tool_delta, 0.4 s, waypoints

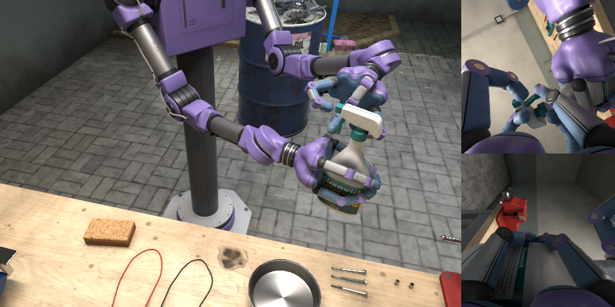R 315 532 538, 84 -3 -54, -40 -71 -59, 9, tips 0 -19 175, 5 -3 174, -3 9 175, -17 2 173. L 223 426 605, -57 21 -79, -18 91 37, 15, tips 0 0 179, 35 0 132, 0 -34 132, -34 0 132. Camera 712, 0 64 77, 100 0 0

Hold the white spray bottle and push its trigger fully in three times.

R501500501501500500491t500515492i478503483m503476483r520498488 L472488497500500500501i500500500m500500500r500500500
